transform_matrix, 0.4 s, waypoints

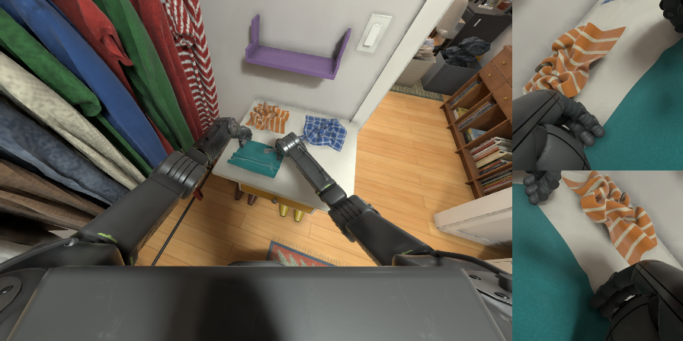R 615 -86 833, 0 0 -100, 100 -2 0, 42, tips 13 12 104, 18 67 105, 3 66 105, -11 67 102, -23 68 91. L 682 67 833, 1 -1 -100, -84 55 -2, 42, tips 13 -12 104, 17 -67 105, 3 -66 105, -10 -67 102, -23 -68 92. Base. Head 0 57. Camera 123 26 1457, 54 -1 -84, 0 -100 2
right matrix: 0.020 1.000 0.004 0.615 1.000 -0.020 0.001 -0.086 0.001 0.004 -1.000 0.833; gripper: 0.042; thumb: 0.013 0.012 0.104; index: 0.018 0.067 0.105; middle: 0.003 0.066 0.105; ring: -0.011 0.067 0.102; little: -0.023 0.068 0.091
left matrix: -0.549 -0.836 0.015 0.682 -0.836 0.549 -0.012 0.067 0.002 -0.019 -1.000 0.833; gripper: 0.042; thumb: 0.013 -0.012 0.104; index: 0.017 -0.067 0.105; middle: 0.003 -0.066 0.105; ring: -0.010 -0.067 0.102; little: -0.023 -0.068 0.092
base: 0.000 0.000 0.000
head: 0.001 1.000

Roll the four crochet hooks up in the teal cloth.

right matrix: 0.020 1.000 0.001 0.611 1.000 -0.020 0.002 -0.086 0.002 0.001 -1.000 0.830; gripper: 0.028; thumb: 0.013 0.019 0.105; index: 0.018 0.058 0.105; middle: 0.003 0.058 0.105; ring: -0.011 0.058 0.102; little: -0.023 0.058 0.091
left matrix: -0.549 -0.836 0.015 0.679 -0.836 0.549 -0.012 0.069 0.002 -0.019 -1.000 0.831; gripper: 0.029; thumb: 0.013 -0.017 0.104; index: 0.017 -0.058 0.105; middle: 0.003 -0.058 0.105; ring: -0.010 -0.059 0.102; little: -0.023 -0.061 0.092
